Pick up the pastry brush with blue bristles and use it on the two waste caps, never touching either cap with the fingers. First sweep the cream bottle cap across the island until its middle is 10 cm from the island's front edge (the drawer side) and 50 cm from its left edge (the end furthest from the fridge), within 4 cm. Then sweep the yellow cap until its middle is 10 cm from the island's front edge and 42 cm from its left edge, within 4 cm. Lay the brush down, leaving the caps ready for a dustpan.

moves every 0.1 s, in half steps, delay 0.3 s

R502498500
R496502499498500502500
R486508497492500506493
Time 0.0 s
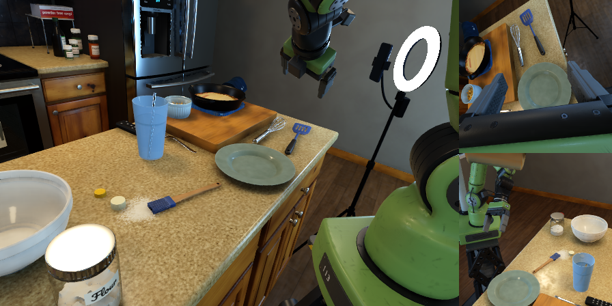C528 R552533416529565570575530441094e558456334

R471522493483500512500
R454536487472500516488
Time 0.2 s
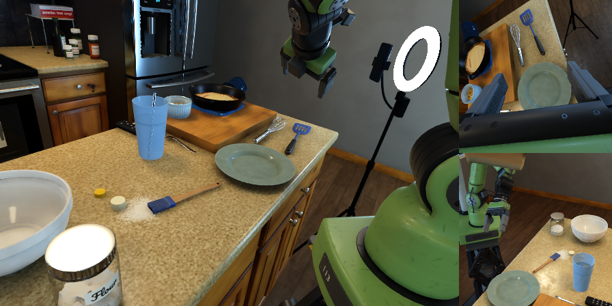C528 R551533416528566570575530441094e558456334

R440544486464500521500
R432550484459500526494
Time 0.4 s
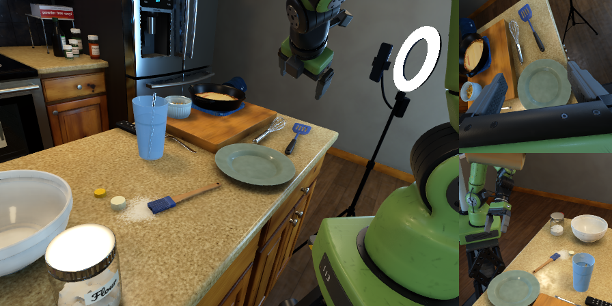C528 R548535416526571566574530439094e558456334

R430552484459498527500
R432550484459498527494
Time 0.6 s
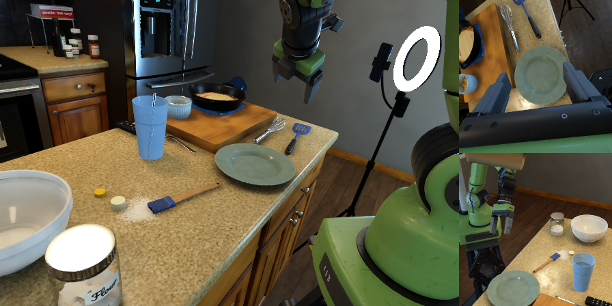C528 R542540414520580556571527435082e556457337

R432550484459500527500
R432550484459500527494
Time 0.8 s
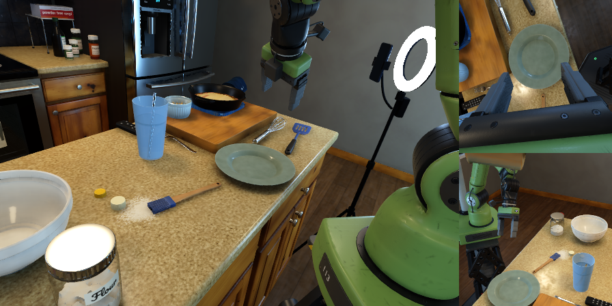C528 R534546412512590543569523432076e554458341

R432552484459500527500
R432556482459500527495
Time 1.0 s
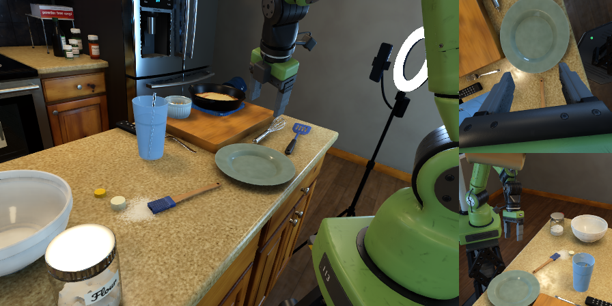C528 R526552410503596528567519428070e552460346

R434560483462498524500
R437562481466498523496
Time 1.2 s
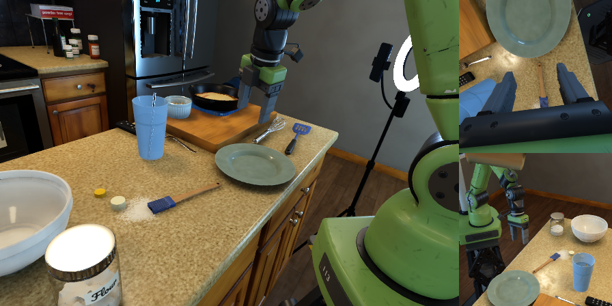C528 R521556409496598517566516426064e551462350

R441566480471500520500
R447568480476502517496
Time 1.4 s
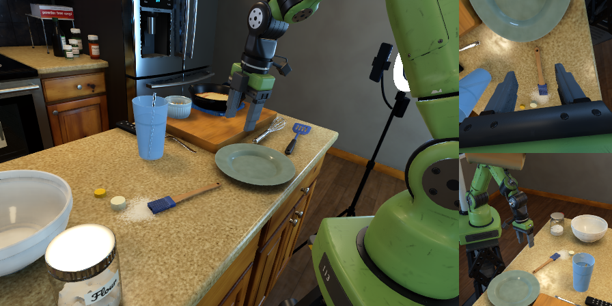C528 R513562407487599502565510424059e549467358

R452570479480502514500
R456572478485500513500
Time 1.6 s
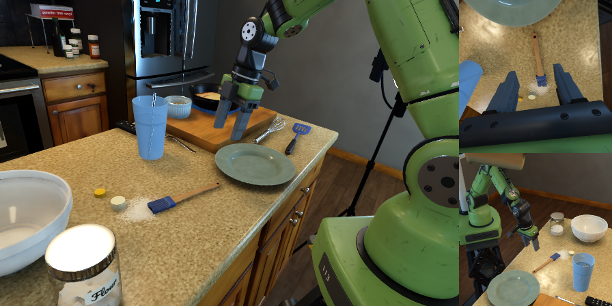C528 R507569406480597490565506424055e548473366

R464572479490500510500
R470568479492500506497
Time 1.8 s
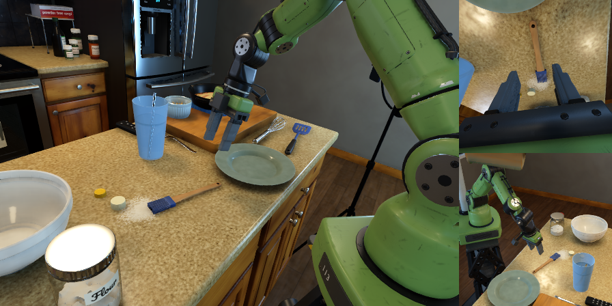C528 R500579403474595480564502423051e545483376

R477554482
R486536489
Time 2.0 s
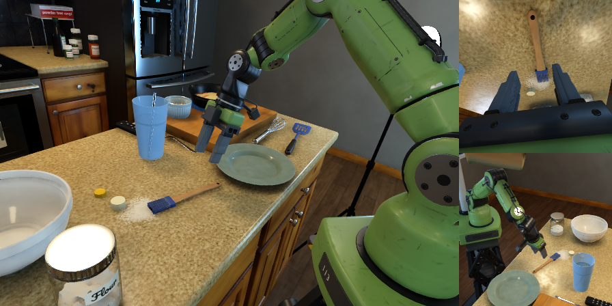C528 R496585401471593477564501423051e544486378

R495518493
hold
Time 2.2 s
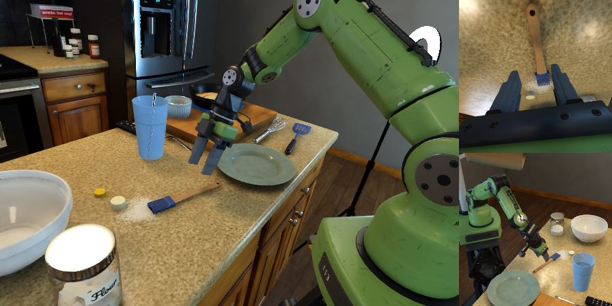C528 R492594399470592474564500423048e541494382

hold
hold
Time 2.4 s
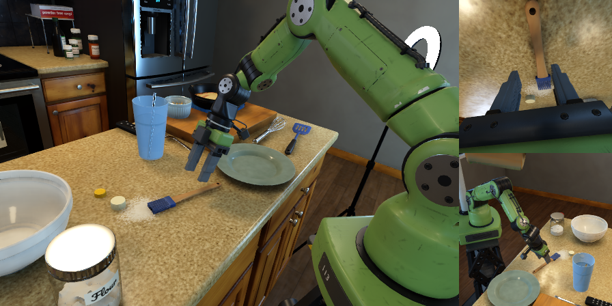C528 R492596398470592474564500423048e540495382

hold
hold
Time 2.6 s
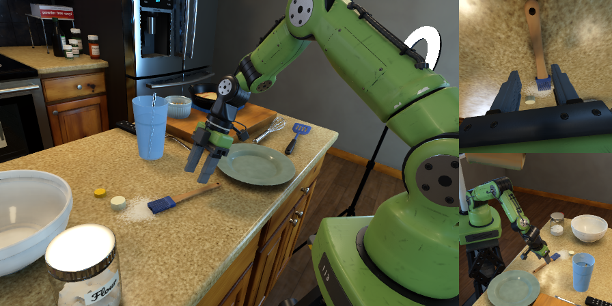C528 R492597398470592475564500423048e539496382

hold
R502494498
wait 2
R503498497
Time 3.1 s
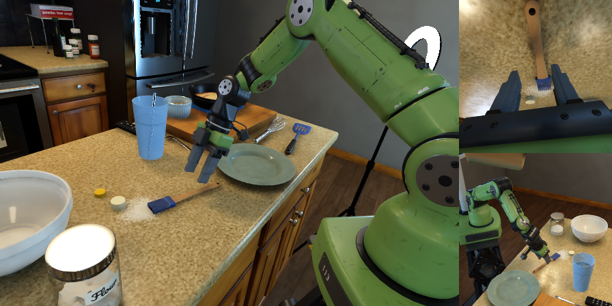C528 R492597398470592475564500423048e539495382

R505502495
R508508494500502500493
R506518491
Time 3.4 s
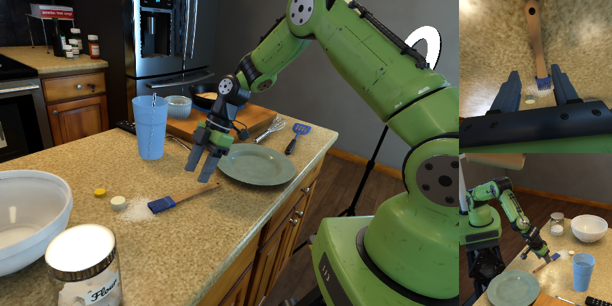C528 R492596398470592475564500423048e540495382

R505528489500502500488
R499532487
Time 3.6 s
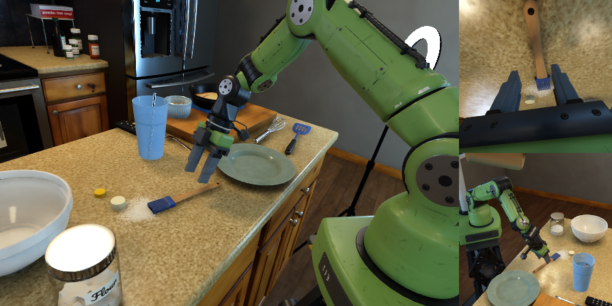C528 R492597398470592475564500423048e540495382

R494530488
R494522492
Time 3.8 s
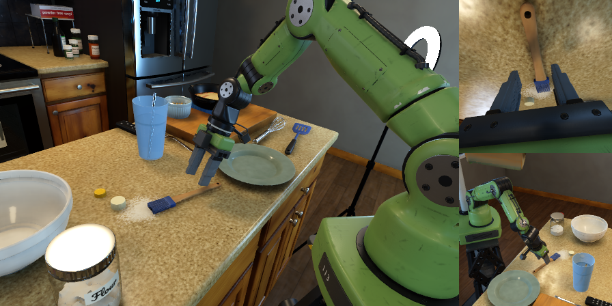C528 R493599397469592475564500423043e539496382

R497512493
R499504496
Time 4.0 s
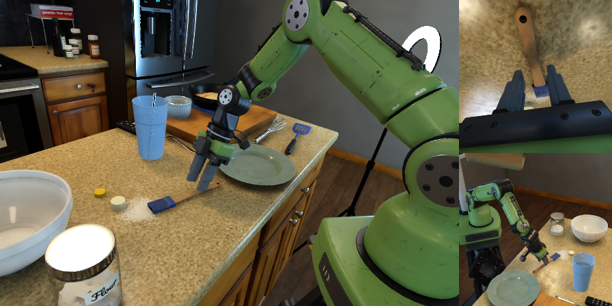C528 R492602396469592475563500422036e538498383

R500500498500500500497
R502498498500500500497
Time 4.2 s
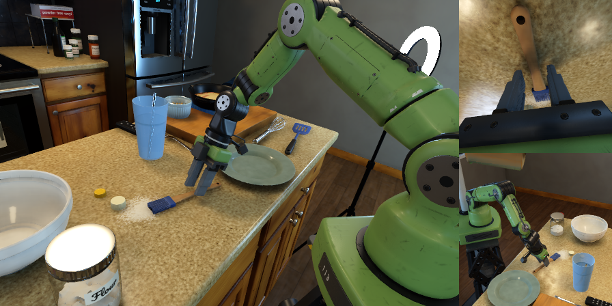C528 R491606395469592475563500422036e537500383

hold
hold
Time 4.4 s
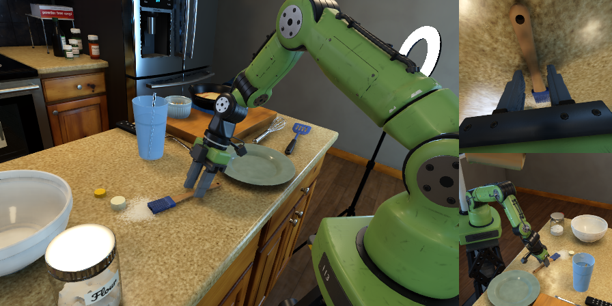C528 R491606394469592475563500422036e536501383

R502496500500500500464
hold
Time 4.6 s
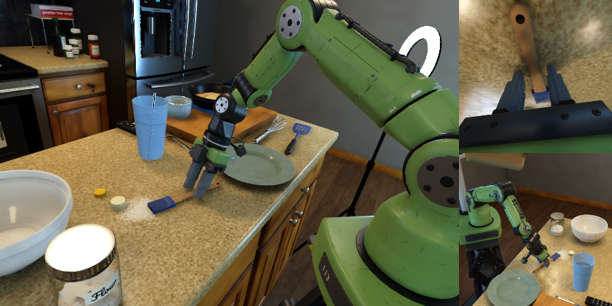C528 R491606394469592475563500422036e536501383

hold
hold
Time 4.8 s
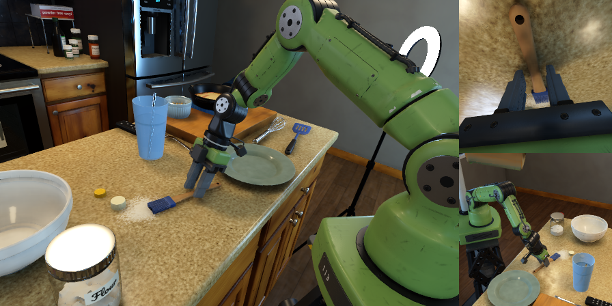C528 R491606394469592475563500422033e536501383

R502496498
R502486498
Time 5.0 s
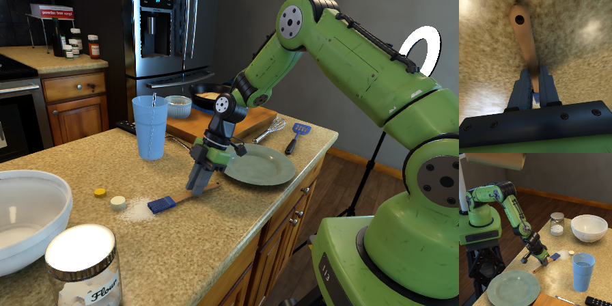C528 R491606395470592475563500422015e536501383

R500476498500502500500
R491466496498510500500
R481460494495520497500e510476492
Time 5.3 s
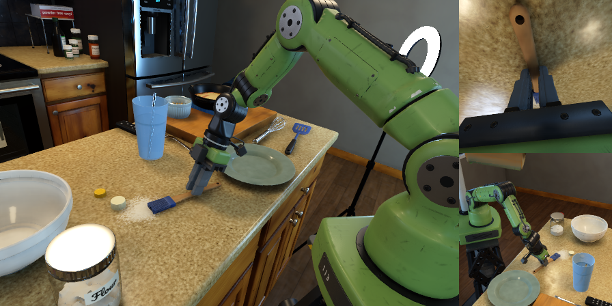C528 R491606395470592475563500422015e536501383

R475468492491528496500
R471478491491530496500
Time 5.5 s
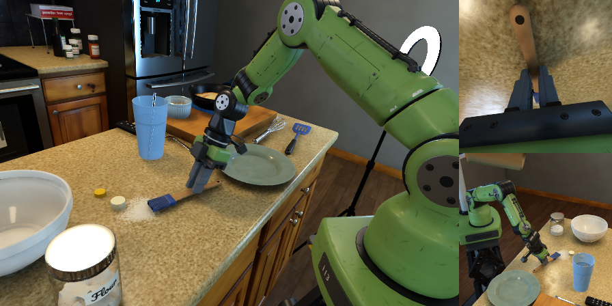C528 R491604395469592475563500422015e537499382

R473486492493526496500
R479490493495522497500
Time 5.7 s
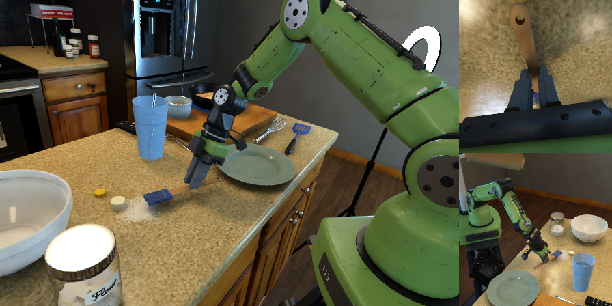C528 R489600394469592475557497418015e538496381

R489492495
R498494498500504500500
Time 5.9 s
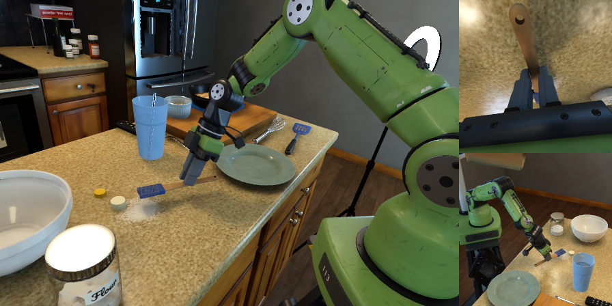C528 R486598393468591476547493412015e538496381

hold
hold
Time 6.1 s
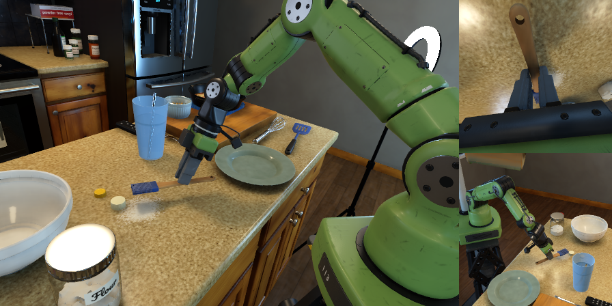C528 R483597392467591477538490408015e537495380

R496496499496510499500
R488492497492524498500
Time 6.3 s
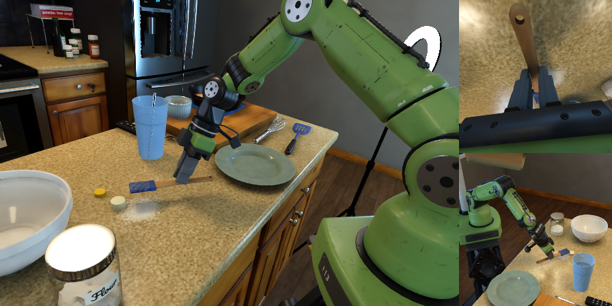C528 R482597392467591477537490408015e537495380

R477486493485544494500
R467482490477562493500
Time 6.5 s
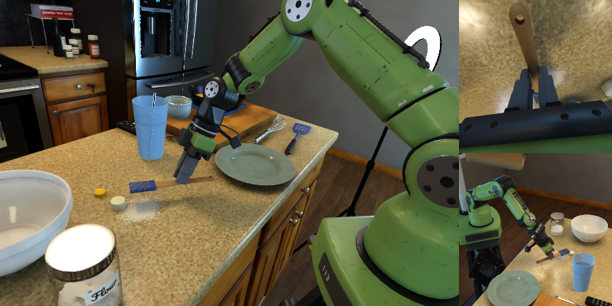C528 R482597392467591477537490408015e537495380

R460480489473576492500
R456478488471582491500
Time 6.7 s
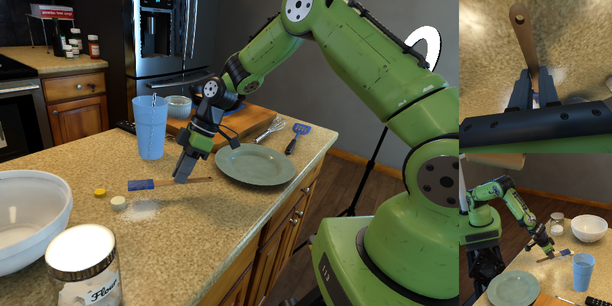C528 R481596392466591477529487405015e537495380

R454474487469582491500
R456474488469582493500
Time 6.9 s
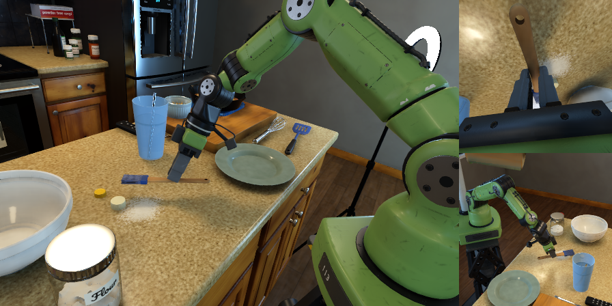C528 R477594391463590478506479402015e537495380

R456474488469584493500
R456474488467584492500
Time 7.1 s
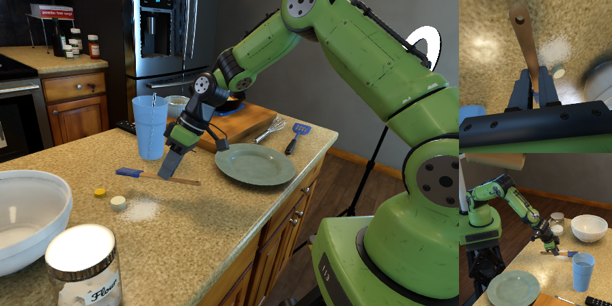C528 R472593390460590480475469408015e537495380

R456472488464582494500
R456472488464582496500
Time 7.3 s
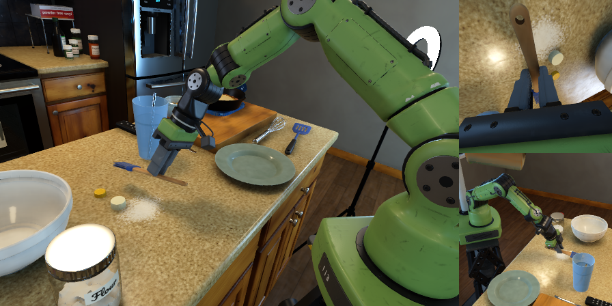C528 R467590389457589483448460424015e536494379

R455470490464582498500
R455470490463582500500
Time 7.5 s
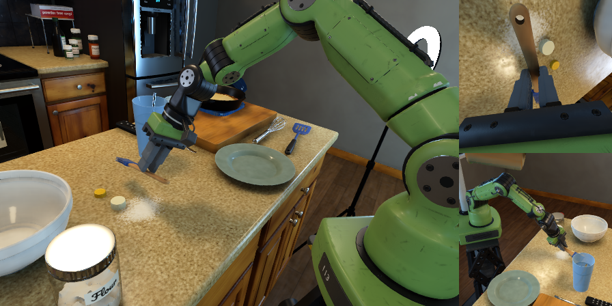C528 R461587387455588486423454457015e535494378

R456472488463582500500
R454474485461582501500
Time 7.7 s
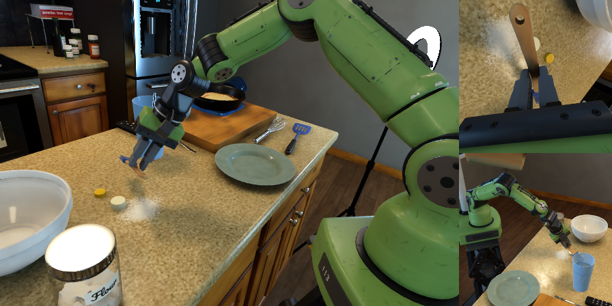C528 R455584386452587489413451489015e533494377

R454476487458580503500
R455480490458578505500e482522500
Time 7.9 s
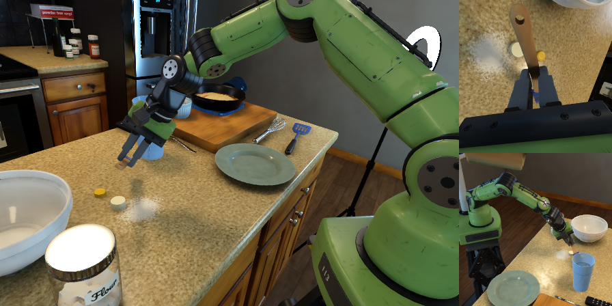C528 R452582385450586491414452515015e533494376

R455482490458578505500e480524497
R456484488458578505500
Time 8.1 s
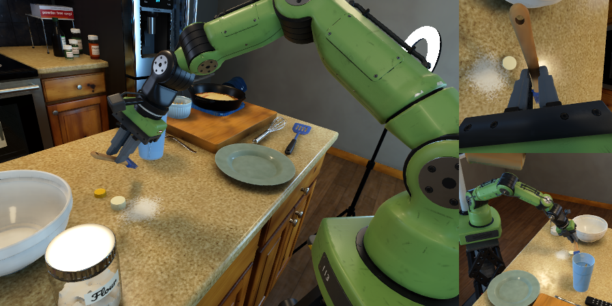C528 R445579384448585495427458554015e530496375

R458486488460574505500
R463490490464568506500
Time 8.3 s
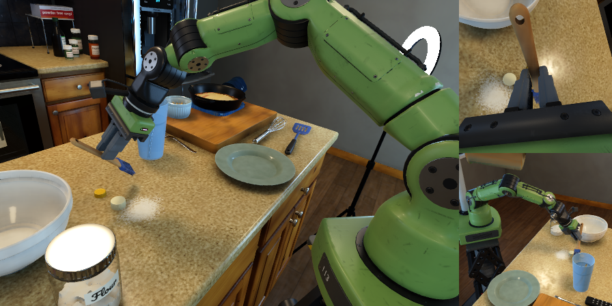C528 R441577383446584496442466574015e529497375

R475508492472550504500
R485522494483532504500
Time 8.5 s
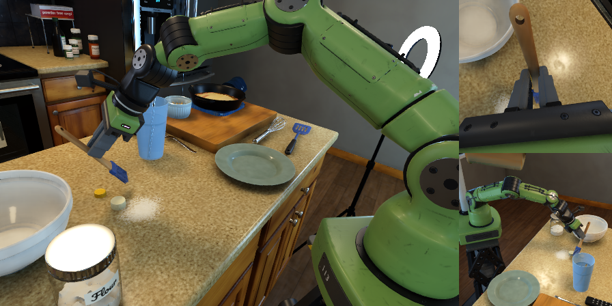C528 R435576381444583500473482595015e525501373

R492528498
R500524498498504502500
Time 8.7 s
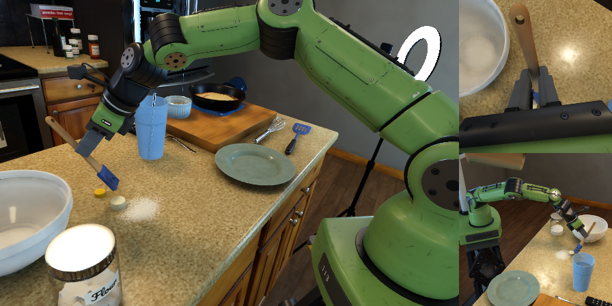C528 R431575380442582503497495600015e522503372

R511512498
R519502498500500498500
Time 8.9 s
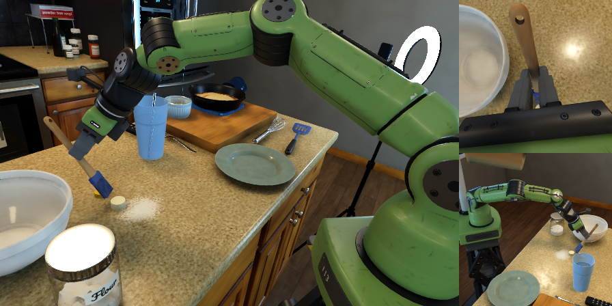C528 R429579380442581504506500600015e521506373

R531498497501500494500
R546500496499500494500
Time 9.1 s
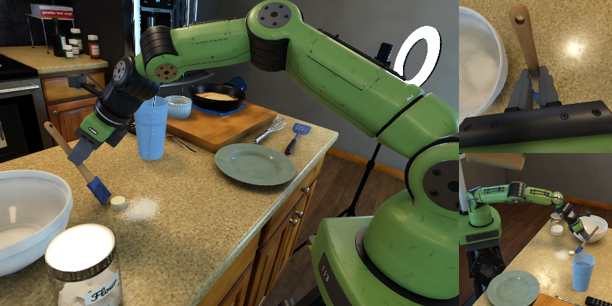C528 R429581380442581504507500600015e522507373

R559500495500500492500
R567502495498500489500
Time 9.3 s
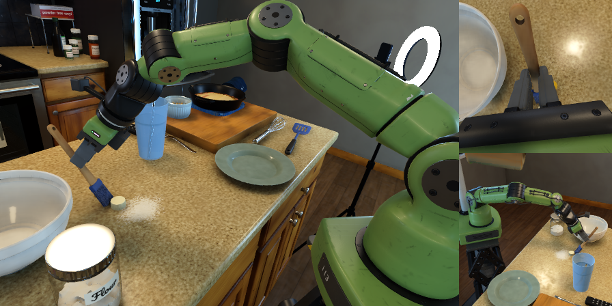C528 R431582380443582504507500600015e523505374

R567502493498500489500
R567504493498500489500
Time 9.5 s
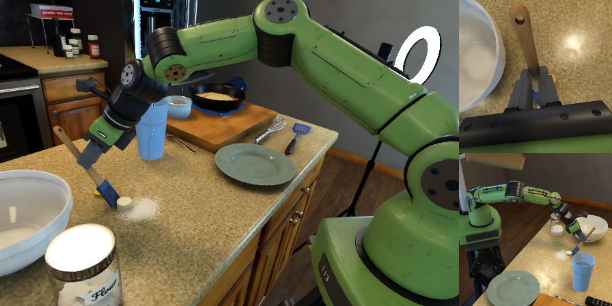C528 R437582379445583504507500600015e526503376

R569504493498498489500
R569504493498498489500
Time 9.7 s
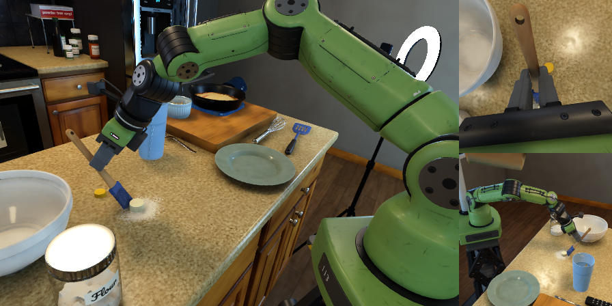C528 R442582379447585504508500600015e528501377

R569504493498500489500
R569504493500500490500
